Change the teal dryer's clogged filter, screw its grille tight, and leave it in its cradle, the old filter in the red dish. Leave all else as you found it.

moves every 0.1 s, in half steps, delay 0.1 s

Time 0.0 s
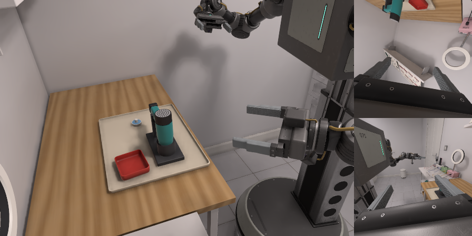C533 R537573522516507402403481483110e583595609 L531584367410507543457508410110e650605336

hold
B504500506
B513500520
B522501534
L493504495 B525501538
R493502495 B519500528
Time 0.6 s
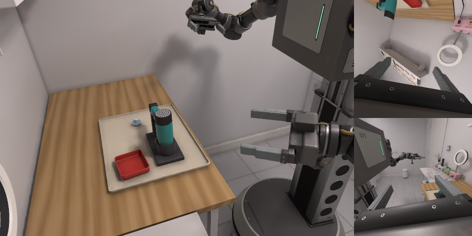C533 R527573514523507403405481476110e570595605 L533583359407507537464508407110e653605337

hold
L510494506
hold
hold
hold
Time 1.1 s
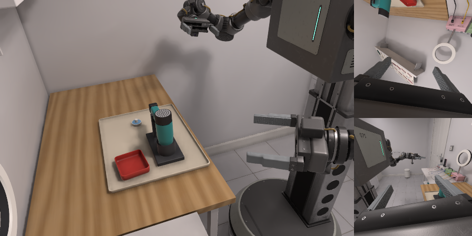C533 R523573510526507404406481473110e559595601 L534583356406506534467507406110e655605337

hold
hold
hold
hold
hold
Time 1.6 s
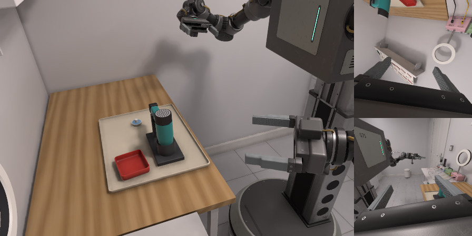C533 R523573510526507404406481473110e559595601 L533584355406507534467508406110e655605337

R491506489507508496460 L484508520492504490480
R487512477514518492460 L470512544488508482500
R484516470519524489460 L460514563482510476500
R480518468523528487465 L454516569480512472500
R479518470523528487500 L456518565478512473500
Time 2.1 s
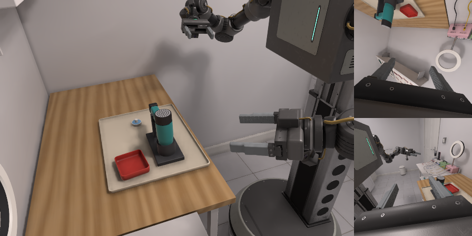C533 R520576505515516402402489484073e559596600 L527586365410522537462503407090e646600329

R481518474520524487500 L461516558481510474500
R484518475518524488500 L466514558481508474500e372458471
R484516475519524489500 L466512558481510474500e356468488
R484518475519524489500 L462512560481512474500e344470504
R481518474521526488500e459476493 L459514562480512472500e337456515
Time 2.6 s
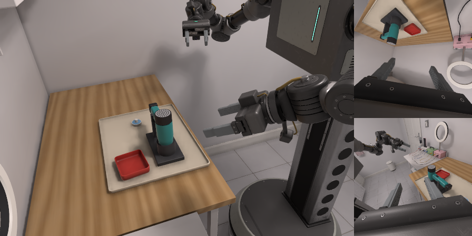C533 R515580498496533406400502505060e554595599 L517590381422548539454497411090e614588319

R482520471523528487500e451458498 L455514568479512470500e335434528
R482520471524528486500e442446494 L455512568476512470500e339416535
R484520475523526487500e437440489 L460512563477510471500e364406539
R489514481516520491500e452438499 L471508546484508479500e410422532
R494508490510512494500e473436513 L483504528490506487500e447448520
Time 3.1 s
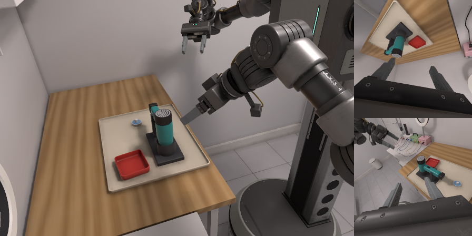C533 R510586491480552417405510529060e541584596 L505594398440573534445493417090e574571326

R499504489508508498500e478424519 L492502518492504490500e466466517
R499504489508506498500e483406523 L492504518493504492500e468468516
R496506493507508496500e485398522 L490504519493504492500e470470516
R494506494506508494500e484400513 L487504518493504492500e469472519
R494506494504508495500e485404506 L487504518493502492500e470474521
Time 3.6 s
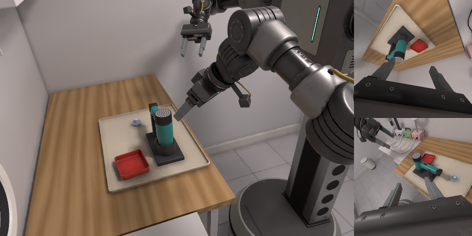C533 R509587488475559423408510538060e534563600 L502595403448580531441493420090e564560331

R496506493505508497500e482404496 L488504520495502491500e470472524
R497508495507510496500e479404487 L488504520494504490500e467470527
R496508493509510495500e476408477 L487506521492504490500e467470527
R494508494509510495500e476416470 L487506521492504490500e469472531
R493510495509508495500e477432467 L487506521492504490500e469472531
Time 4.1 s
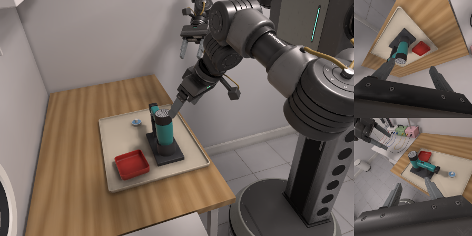C533 R508589486471564429412511546060e529539598 L499597408456585527438493422090e555553337

R494508494509508495500e476444465 L485504522492504490500e467470532
R493514488513514490500e462446443 L478510535490506485500e454460553
R489518481519524489500 L467514552483510477500
R485524476523528487500 L460522563479512470500e429432615
R483526477524528486500 L459526562476512470500e435428630
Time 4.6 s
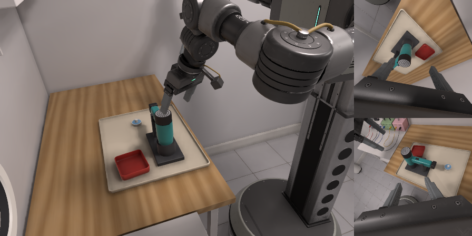C533 R506592483467574441420511559060e520522585 L493600418471594520432495427090e544544350

R486526478526530485500 L461528561477512471500e444434643
R490524478524530486500 L465532561477512471500e455448658
R491528480524530486500 L472536548480510477500e470466647
R490528483524528486500 L478530535486508483500e480486625
R492526486521524488500 L487522518491504489500e493496577
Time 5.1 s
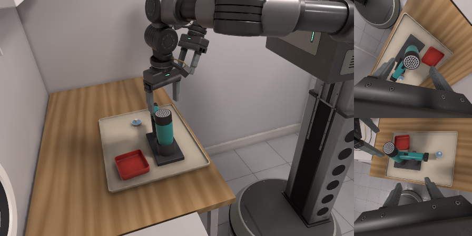C533 R502600477466588468440506580060e509506552 L484608432497600503424499435090e531529388

R496522489516520491500 Le498494538
R499514494511512496500 L498502501
hold
R500500500502502499500
L501500502
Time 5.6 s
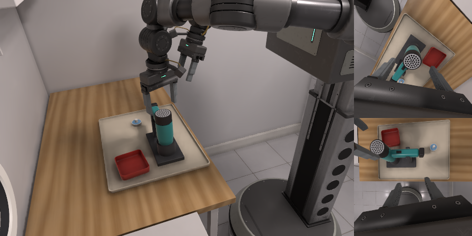C533 R501604475468593481450500586060e508503535 L483610434500600500424500436090e530528398

R500500500
hold
hold
hold
L500510500500510500488e500494504
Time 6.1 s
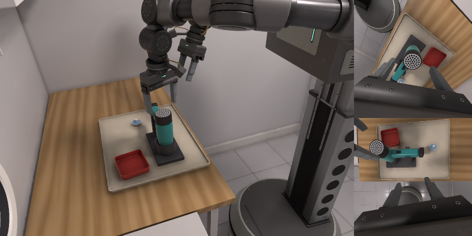C533 R501604475468593482450500587060e508503535 L483610434500600500424500436090e530528398

L500520500498518501500e501490506
L501524502500522500500e500492509
R500500500 L501526502500522500500e500494509
L500528500500516500500
L500530500
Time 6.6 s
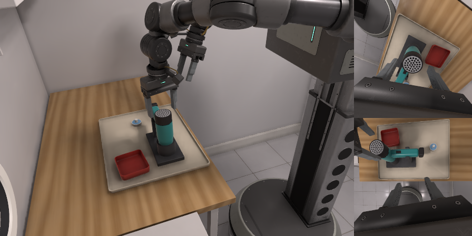C533 R501604475468593482450500587060e508503535 L483616434500600500414500449078e530527400

L500532500
L499530498
L499520498
L500506500
hold
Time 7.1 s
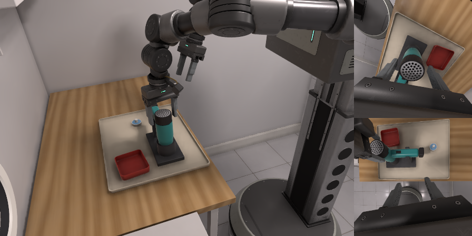C533 R501604475468593482450500587060e508503535 L482623434500600500414500450078e530531400

L501498502500500500460
L500500500500500500460
L500500500500500500460
L500500500500500500460
L500500500500500500460
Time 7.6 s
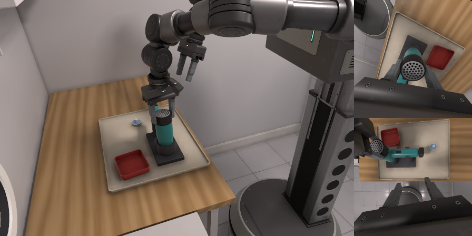C533 R501604475468593482450500587060e508503535 L483622434500600500414500450057e530531400

L500500500500500500490
L500500500500500500490
L500500500500500500490
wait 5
L500498500500456500500
L500498500500410500500
L499498498501386502500e499516489
L499498498501386502500e500502496
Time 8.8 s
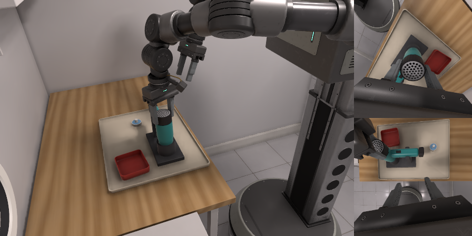C533 R501604475468593482450500587060e508503535 L483622434500600500432500427057e529533400

L499498498501386502500e500502496
L500498500498386501500e500500500
L498498501500388500500e500500500
L498498501501386502500e500500500
L500498500499388503500e500502496
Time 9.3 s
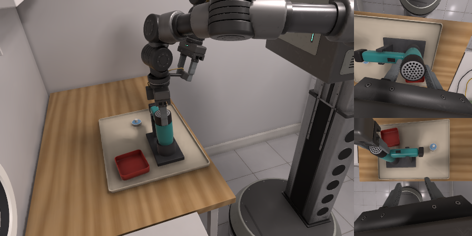C533 R501604475468593482450500587060e508503535 L483622434501600500528500404057e529534400

L500498500499388503500e501498493
L499498498501388502500e501494497
L499498498501388502500e501494497
L497498499501386502500e500498500
L497498499498386501500e500500500
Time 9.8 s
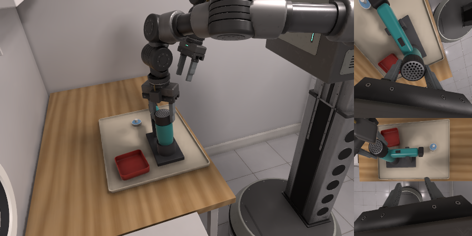C533 R501604475468593482450500587060e508503535 L483622434501600500596499472057e529534400

L499498498499386503500e500502496
L500498500499388503500e500504496
L499498498501388502500e500498500
L499498498501386502500e501494497
L500498500501386502500e501494497
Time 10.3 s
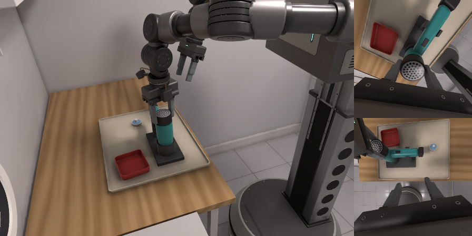C533 R501604475468593482450500587060e508503535 L482622434501600500575500566057e529534400

L500498500498388501500e501498497
L500498500498388501500
L500498500500394500514
L499498498500434500500
L501498497501474502500
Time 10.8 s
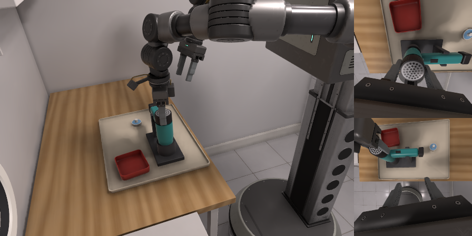C533 R501604475468593482450500587060e508503535 L482622434501600500484500599059e529536399

L503500501
hold
hold
hold
L500500500500544500500
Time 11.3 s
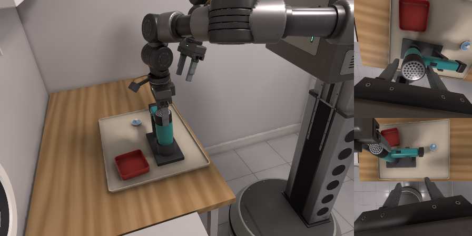C533 R501604475468593482450500587060e508503535 L482622434500600500473500596071e529537398

L500500500500588500500e502474508
L500500500500608500500
L502498499500608500500
L500498500500608500500
L500500500500610500500
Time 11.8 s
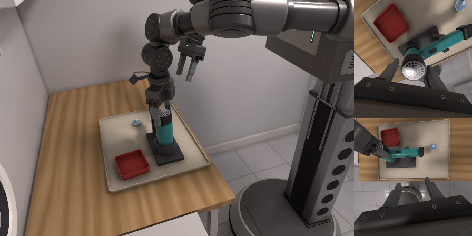C533 R501604475468593482450500587060e508503535 L483622434500600500549500587071e530532400

L500500500500608500500
L502500499500608500500
L500498500500608500500e501488506
L500500500500610500500e501494502
L500500500500608500500e500500500
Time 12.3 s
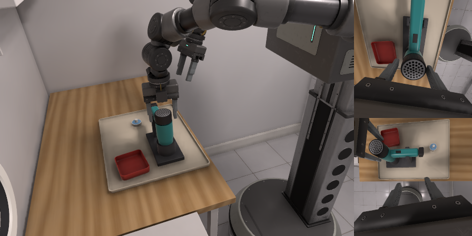C533 R501604475468593482450500587060e508503535 L482622434500600500600500507071e530527402

L500500500500608500500e501500497
L500500500500608500500e500500500
L500500500500608500500e501496502
L500500500500608500500e501496502
L500498500500610500500e501500497
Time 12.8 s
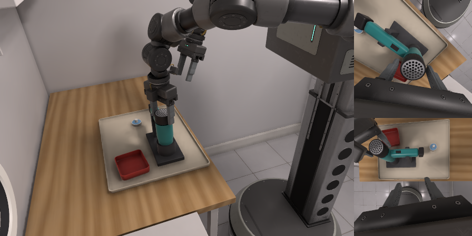C533 R501604475468593482450500587060e508503535 L482622434500600500562500421071e530527402

L500498500500608500500e500504496
L500500500500608500500e500504496
L500500500500610500500e500500500
L502500499500610500500e500498500
L500500500500608500500e501498497
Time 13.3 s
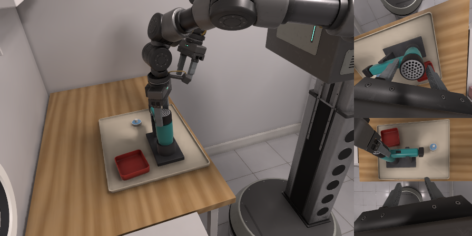C533 R501604475468593482450500587060e508503535 L482622434500600500469500405071e530527402

L500500500500608500500e500500500
L500500500500610500500e500498500
L500500500500608500500e500498500
L500500500500608500500e500500500
L500500500500608500500e500502500
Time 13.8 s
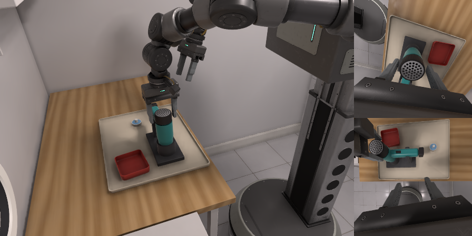C533 R501604475468593482450500587060e508503535 L482622434500600500404500472071e530526402

L500498500500610500500
L500498500500602500500
L502498499500566500500
L503500501499524498500
hold
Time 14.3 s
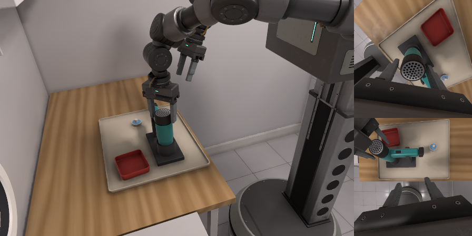C533 R501604475468593482450500587060e508503535 L483622434500600500412500548071e531524403

L500500500500500500460
L500500500500500500460
L500500500500500500460
L502500499500500500460
L502500499500492500490
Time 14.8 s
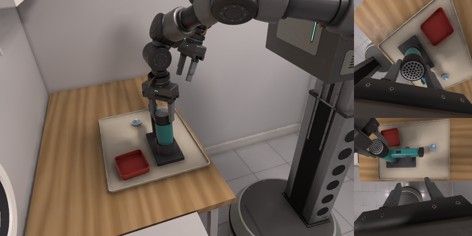C533 R501604475468593482450500587060e508503535 L482622434500600500413500549057e531524404

L500500500500454500490
L500500500500414500490
L500500500500392500500
L500500500500388500500
L500500500502388499500
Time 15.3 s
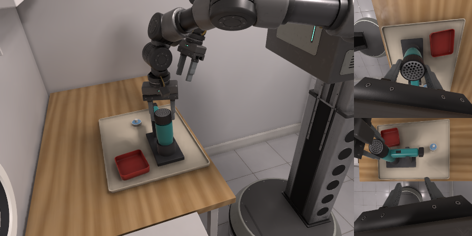C533 R501604475468593482450500587060e508503535 L482622434500600499401500490057e530527402

L500500500501386502500
L500500500500388500500
L500500500500390500500e498520492
L500500500501390502500e499506498
L500500500501386502500e500498500
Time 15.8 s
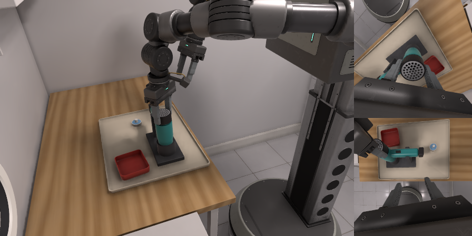C533 R501604475468593482450500587060e508503535 L483622434500600499456499410057e529534400

L498500501501386502500e501496497
L498500501501388502500e500500500
L498500501501388502500e500502496
L497500499501388502500e501498493
L497500499501386502500e501498493
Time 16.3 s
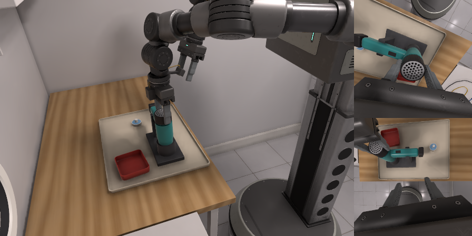C533 R501604475468593482450500587060e508503535 L483622434500600499553499415057e529534400

L497500499501388502500e500502496
L497498499501388502500e500502496
L497498499501386502500e501500493
L499498498501388502500e500498500
L499498498499388503500e501494497
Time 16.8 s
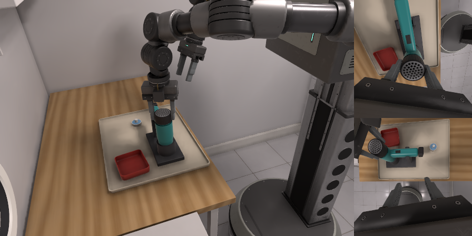C533 R501604475468593482450500587060e508503535 L483621434501600500600499501057e529534400

L499498498499388503500e501494497
L499498498498388501500e500500500
L499498498500388500500e500500500
L499498498498388501500e501496497
L500498500498386501500
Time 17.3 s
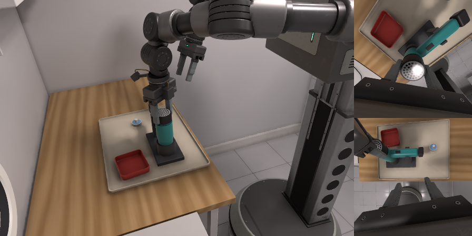C533 R501604475468593482450500587060e508503535 L482621434501600500552499586057e530533399

L500498500498392501500e499508498
L502498499500422500500e500498500
L502498499500454500500
L502488499500480500500
L500480500
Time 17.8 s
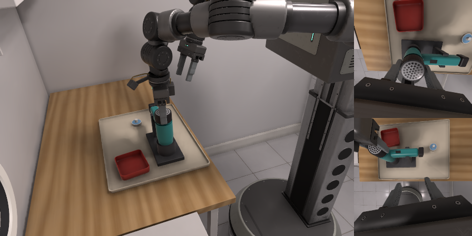C533 R501604475468593482450500587060e508503535 L482621434500600500484500599057e529534399

L500484500
hold
hold
hold
R486502471499496503500 L501474493499502503500
R473502439497492504500 L501452481498506505500
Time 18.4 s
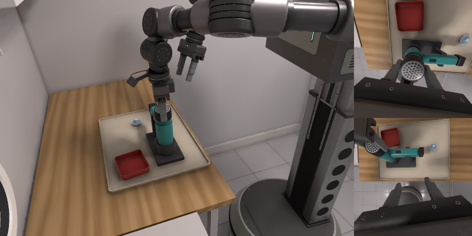C533 R501604475468593482450500587060e508503535 L482618434500600500484500599057e530532399

R463502417496490505500 L500448447496514514500
R459500406495488507500 L501460415496522521500e523454401
R455500399495488507500 L502468396495526524500e533458381
R455502399495488507500 L502476392495528524500e538472383
R456510403495488507500 L502488392495528524500e545482383
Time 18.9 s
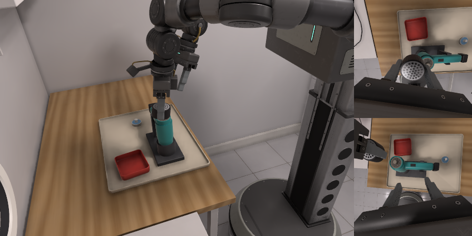C533 R491604455466591476443500582060e506508522 L482608419486599497498502600057e534522380

R459518410495490507500 L501498399495526524500
R469524432494492506500 L501508419496520521500
R479528454496492505500 L502516442497516515500
R488520479 L501512470498510508500
R494508494
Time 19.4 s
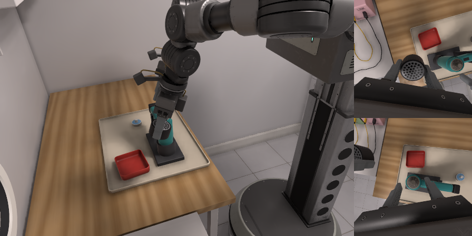C533 R482609435464588470436500577060e505516509 L483608395467594498518508598057e545522355

hold
R501500502
hold
hold
hold
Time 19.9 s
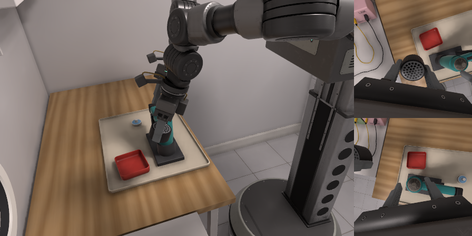C533 R481611434463588469435500576060e504518508 L483608394466594498519509598057e545522354

R502516503500500500472e500504496
R503530505
R504532503
R503526501
R500522500
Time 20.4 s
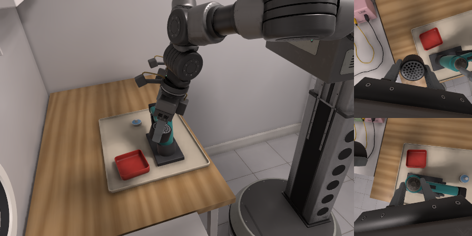C533 R482615434463588469435500576032e504520507 L483608394466594498519509598057e545522354

R500522500
R500512500
hold
L500500500
R501500502500500500468
